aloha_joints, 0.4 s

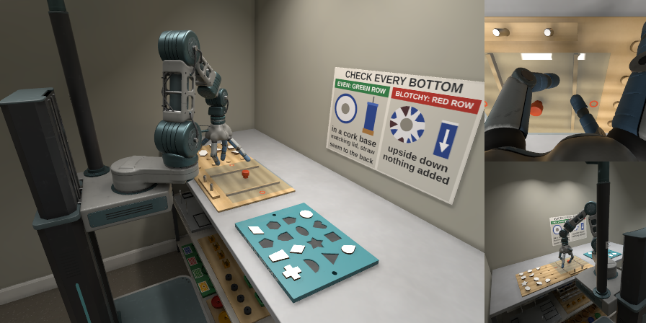R joints 30 -73 4 132 1 44 -2, 408 105 96, 1 -1 -100, 71 71 0, 32, tips 0 -25 158, 124 0 138, 0 25 157, -124 0 138. Torso joints 588. Base. Camera 25 -924 558, 39 83 -40, 90 -43 -1
[0.520, -1.273, 0.066, 2.311, 0.012, 0.766, -0.043, 0.20, 0.000, -0.025, 0.158, 0.124, 0.000, 0.138, 0.000, 0.025, 0.157, -0.124, 0.000, 0.138, 0.588, 0.000, 0.000, 0.000]

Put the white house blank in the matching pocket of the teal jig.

[0.228, -1.333, 0.225, 2.130, 0.008, 0.788, -0.302, 0.20, 0.000, -0.026, 0.158, 0.125, 0.000, 0.138, 0.000, 0.026, 0.157, -0.125, 0.000, 0.138, 0.588, 0.000, 0.000, 0.000]
